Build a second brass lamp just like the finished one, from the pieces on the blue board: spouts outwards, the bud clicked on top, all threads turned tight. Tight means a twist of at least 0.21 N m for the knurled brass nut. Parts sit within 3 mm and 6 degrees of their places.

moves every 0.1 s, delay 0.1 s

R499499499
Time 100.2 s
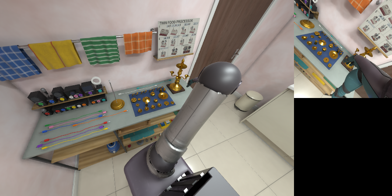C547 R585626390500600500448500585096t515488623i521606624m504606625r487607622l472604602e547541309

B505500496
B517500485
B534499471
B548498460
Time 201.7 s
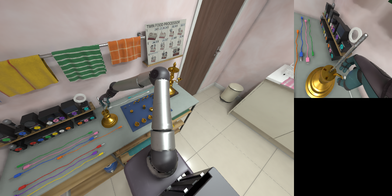C547 R410660378495599490403498524024t515528625i524566625m506566626r490541566l479539559e512568350

R547500532499514500500
R556514538498517500500
R559521541498518500500
R560523541498519501500
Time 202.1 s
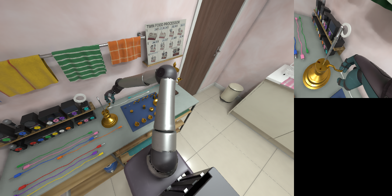C547 R422658386494599490407498536024t515528625i524566625m506566626r490541566l479539559e520564347

R561524541499519500500
R561524541499519500500
R561524542499518500500
R560524542499518500500
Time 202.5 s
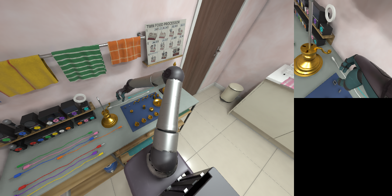C547 R442666401491599489417499556024t515528625i524566625m506566626r490541566l479539559e530567348

R560524542499519501500
R560524541499519501500
R561524541499519501500
R561524541499519500500e521521505
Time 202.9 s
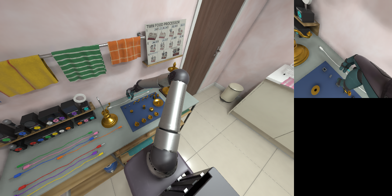C547 R457672413489599490428499570024t515528625i524566625m506566626r490541566l479539559e535571349

R560524541499518500500e519523506
R558525539499518500500
R554525536499517501500
R543525529500514500500
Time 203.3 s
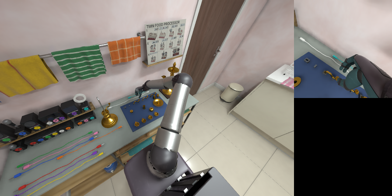C547 R475680426486599491443500582024t515528625i524566625m506566626r490541566l479539559e541578350

R531523520500509500500
R517516511500505500500
hold
hold
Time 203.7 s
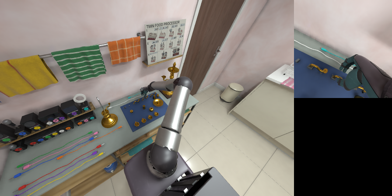C547 R486687434485598492454500589024t515528625i524566625m506566626r490541566l479539559e544584352

hold
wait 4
R499499498
hold
hold
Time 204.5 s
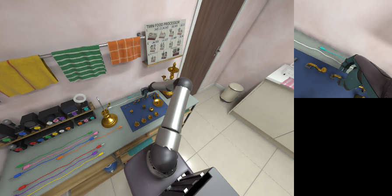C547 R487688434484598492454500589024t515528625i524566625m506566626r490541566l479539559e544585353

hold
R499507499t500501500i500499500m500499500
R499514499501499500500
R499519498
R499518499
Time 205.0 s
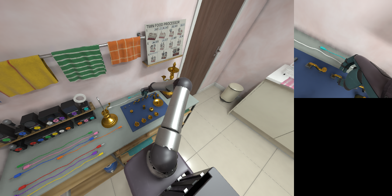C547 R487690434485598492454500589023t515528625i524566625m506566626r490541566l479539559e544586353

R499512498500499500500
hold
hold
hold
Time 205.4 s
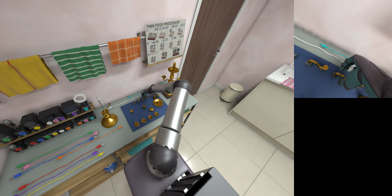C547 R487695434485598492453500588022t515528625i524565625m506565626r490541566l479539559e544590354

R500500499
hold
Rt500505500i500495500m500494500
hold
Rt500506500i500495500m500494500
Rt500505500i500495500m500494500
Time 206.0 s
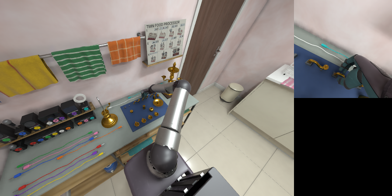C547 R487695434485598492453500588013t515533625i524561625m506560626r490541566l479539559e544590354

Rt500505500i500495500m500494500
Rt500505500i500495500m500494500
Rt500500499i500494500m500499499
Ri500494500
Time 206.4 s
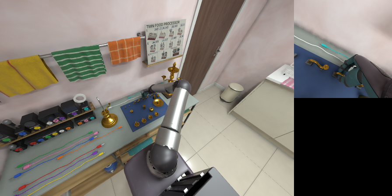C547 R487695434485598492453500588006t515536625i524556626m507556627r490541566l479539559e544590354

Rt500507498i499498499m500496498
Rt501513497i499499498m500494498r500500498l500500499
Rt501514497i499498498m499493498r500500497l500500497
Ri499496498
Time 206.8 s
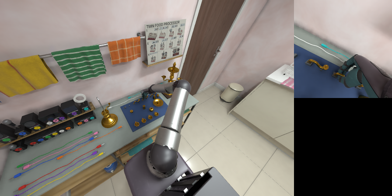C547 R487695434485598492453500588004t515536625i524556626m507555626r490541565l479539559e544590354

Rt501510497r500500497
Rr500500497l501501498
hold
Rr500500497l501501498
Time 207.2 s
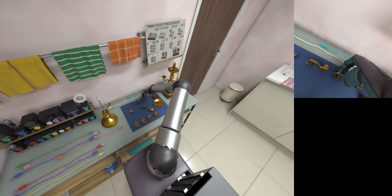C547 R487695434485598492453500588004t515537625i524556625m506555626r490541562l479540556e544590354

Rt501511497l500500498
R500498499
R500493499r500501497l500500498
R500487499
R500479499
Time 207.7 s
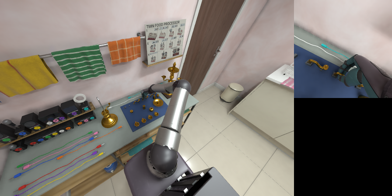C547 R487694434485598492453500588004t515537625i524556625m506555626r490541558l479541553e544590354

R498472497500501500500m500493496r500501498l500501499
R491462491500504500500
R482455482500507500500
R472449473500510500500
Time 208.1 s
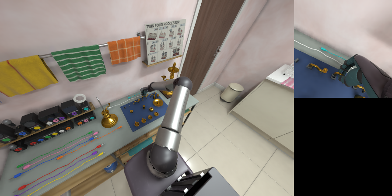C547 R486686433484598492455500589004t516536625i524556625m506554626r490542556l478541551e543584352

R466447467500512500500
R464447464500513500500
R463447463500514500500
R463447463500514500500
